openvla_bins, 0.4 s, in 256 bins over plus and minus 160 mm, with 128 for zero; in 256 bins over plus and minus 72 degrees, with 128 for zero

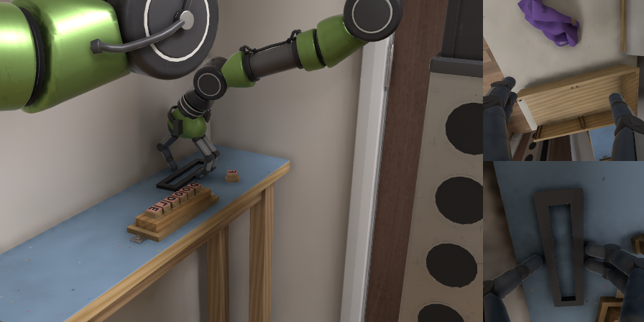R -121 25 1243, -1 93 37, 90 17 -40, 55, tips 0 -37 135, 12 36 136, -12 36 136. L -379 138 370, -5 93 37, -64 -31 70, 126, tips 0 75 145, 12 -74 147, -12 -74 147. Base. Camera 484, 0 -93 -37

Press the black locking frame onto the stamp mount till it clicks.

128 128 128 128 128 128 83 128 134 124 128 122 124 128 122 125 128 128 128 128 128 128 255 128 128 128 128 128 128 128 128 128 128 128 128
